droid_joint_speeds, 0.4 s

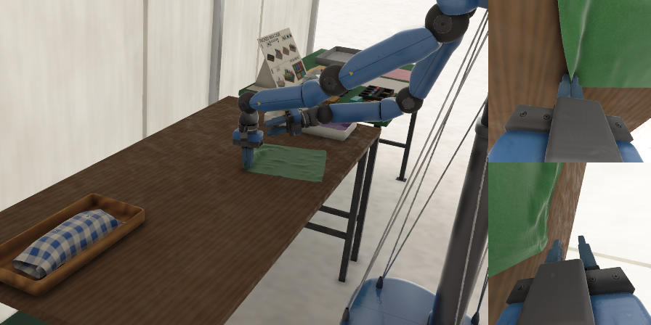R joints -4 10 67 82 -30 165, 656 -67 881, 79 55 -26, 6 36 93, 34. L joints -5 47 25 1 -75 -82, 643 162 820, -6 -1 -100, -100 -5 6, 5. Torso joints 735. Base. Camera -31 1911 1632, 34 -85 -40, -92 -39 7

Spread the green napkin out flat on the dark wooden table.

[0.00, 0.04, -0.05, 0.02, 0.01, -0.02, 0.64, 0.00, 0.01, -0.03, 0.00, 0.02, 0.00, 1.00, 0.000, 0.000, 0.000, 0.000]
